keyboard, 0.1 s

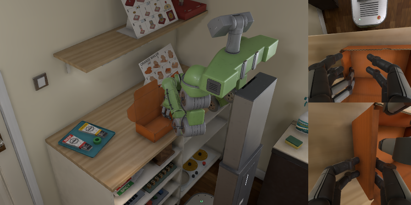R 90 1323 1708, -32 89 -32, -61 -45 -65, 4, tips 19 -6 140, 18 14 143, -18 14 143, -18 -7 140. L 107 1262 1616, 7 100 7, -72 10 -69, 58, tips 18 24 146, 18 -49 147, -18 -49 146, -18 25 147. Base. Camera 1357, 0 58 81, 100 0 0

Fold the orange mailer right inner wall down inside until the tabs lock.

R> x4 L> a2 f4 w1 e1
